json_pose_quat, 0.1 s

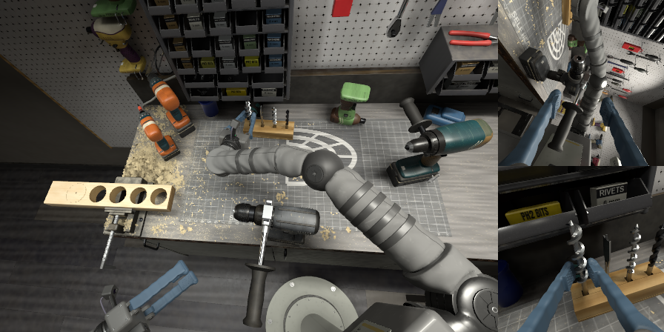R 793 -245 115, 54 -79 -28, -82 -57 1, 20. L 415 185 281, 7 -99 -15, 15 -14 98, 68. Camera 267 27 898, 41 -17 -90, -58 -81 -11
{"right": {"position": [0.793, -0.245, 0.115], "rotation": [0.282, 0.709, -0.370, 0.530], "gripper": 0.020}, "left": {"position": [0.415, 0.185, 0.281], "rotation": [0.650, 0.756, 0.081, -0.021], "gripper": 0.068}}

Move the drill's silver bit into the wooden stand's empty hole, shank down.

{"right": {"position": [0.794, -0.247, 0.108], "rotation": [0.280, 0.714, -0.371, 0.524], "gripper": 0.000}}
